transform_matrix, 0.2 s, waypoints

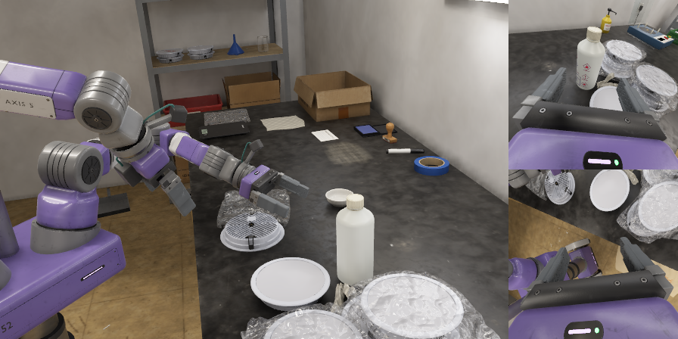R 423 119 331, -4 46 -89, 97 -20 -15, 94. L 472 446 178, 95 8 -30, 9 -100 0, 94. Camera 1027 -397 699, -57 72 -40, 80 59 -8
right matrix: 0.251 0.967 -0.045 0.423 0.866 -0.203 0.457 0.119 0.433 -0.154 -0.888 0.331; gripper: 0.094
left matrix: 0.298 0.087 0.951 0.472 0.023 -0.996 0.084 0.446 0.954 -0.003 -0.299 0.178; gripper: 0.094

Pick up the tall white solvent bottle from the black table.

right matrix: 0.284 0.958 -0.036 0.421 0.901 -0.254 0.350 0.143 0.327 -0.132 -0.936 0.331
left matrix: 0.306 0.165 0.938 0.503 0.052 -0.986 0.156 0.452 0.951 0.001 -0.310 0.150
